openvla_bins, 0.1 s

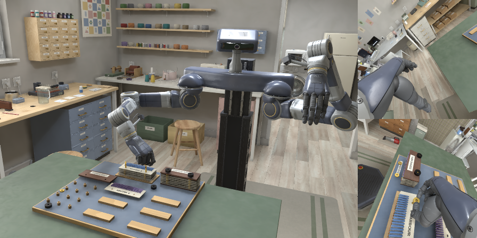R -142 198 1316, 3 89 46, 80 25 -55, 5, tips 18 33 107, 18 60 108, 6 45 63, -10 43 56, -22 42 51. L 423 -11 1017, -3 96 29, 36 -26 90, 96, tips 15 12 123, 21 -106 124, 4 -106 125, -13 -107 122, -28 -104 102. Base. Camera 1482, 3 -96 -29

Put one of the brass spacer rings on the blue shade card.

128 129 128 128 128 128 0 128 128 128 128 128 128 128 128 128 128 128 128 128 128 128 128 128 128 128 128 128 255 128 128 128 128 128 128 128 128 128 128 128 128 128 128 128 128 128 128
